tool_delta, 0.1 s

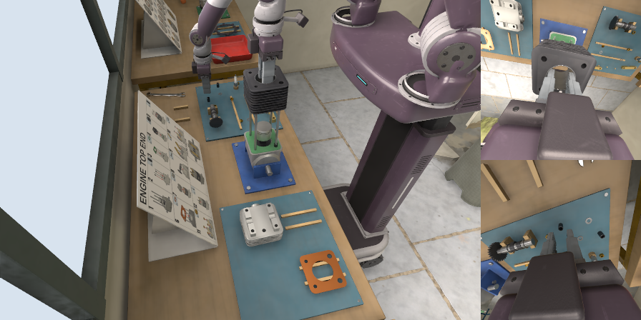R -152 720 1030, 0 100 0, -7 0 100, 24. L 57 447 684, 0 100 0, -21 0 98, 25. Base. Camera 787, -2 75 66, 100 2 0

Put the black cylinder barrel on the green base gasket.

R500500500 L500500499500500500508 B500500500
